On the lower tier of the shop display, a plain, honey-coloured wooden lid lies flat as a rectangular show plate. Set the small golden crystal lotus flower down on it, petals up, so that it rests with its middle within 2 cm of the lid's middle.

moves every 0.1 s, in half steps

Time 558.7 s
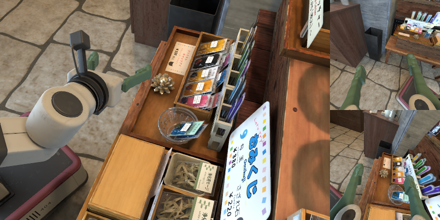C557 R483609350530543585595495469100e418557282 L374609484587549497514469406100e295568436

hold
R500504500 L500504500
R500516500e500516500 L500516500e500516500
R500532500e499532498 L500532500e498534501
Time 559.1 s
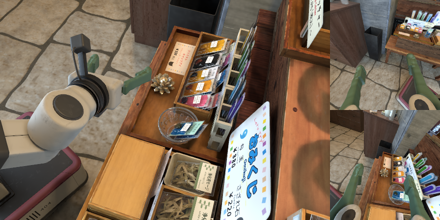C557 R483612350530543585595495469100e418559282 L374612484587549497514469406100e295570436

R500544500e500544500 L500544500e500544500
R500552500e500550506 L500552500e506546498
R500548500e500546504 L500546500e504544500
R500542500e500542500 L500542500e500542500
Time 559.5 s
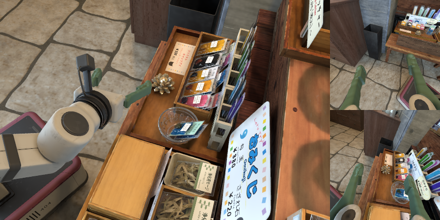C557 R483622350530542585595495469100e418569283 L374622484587549497514469406100e296580436

R500540500e500542500 L500542500e500542500
R500540500e500540500 L500542500e500542500
R500540500e500540500 L500540500e500540500
R500538500e500538500 L500538500e498540501
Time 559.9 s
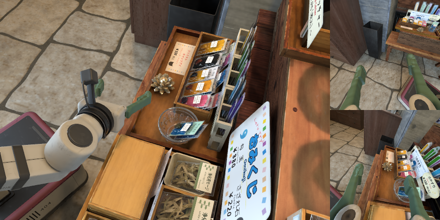C557 R483631350530543585595495469100e418578283 L374632484587549497514469406100e296589436

R500532500e500534496 L500532500e496536501
R500520500e501524491 L500520500e493528503
R500508500
hold
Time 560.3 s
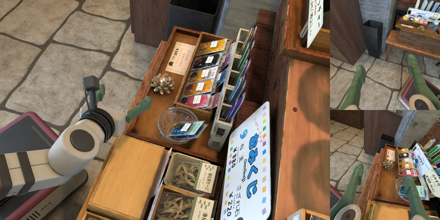C557 R483635350530543585595496469100e418584281 L374635484587549497514469406100e295595436

hold
hold
hold
R504504511499512498500
R511508523500526496500
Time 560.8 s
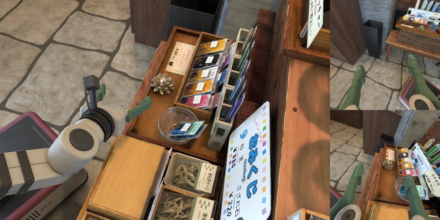C557 R483635351533543584594495466100e417585282 L374635484587549497514469406100e295595436

R517506532503538497500
R521504537505546496500
R524504540505556496500
R524506540506560498500
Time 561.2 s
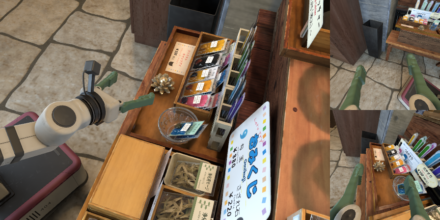C557 R488637359561539569576494436100e405595293 L374635484587549497514469406100e295595436

R518504529503548501500
R514498520500534500500e469532564
R510502515496526501500e469528568
R505508517495524504500e479522560
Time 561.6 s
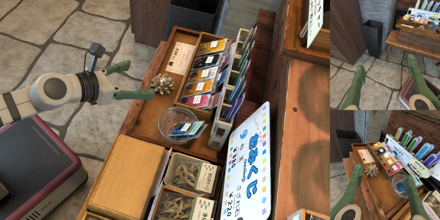C557 R491637364578538550556495417100e397604309 L374635484587549497514469406100e295595436

R506506519496524501500e490518551
R511504523495536504500e495522573
R514504531491552510500
R514516540494556517500
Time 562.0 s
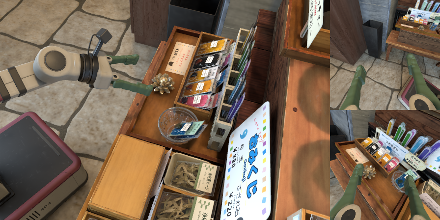C557 R494638370587544522528492404100e395608326 L374635484587549497514469406100e295595436

R511530543501550523500
R508540538505536524500
R506544532507526523500
R505540524508518520500
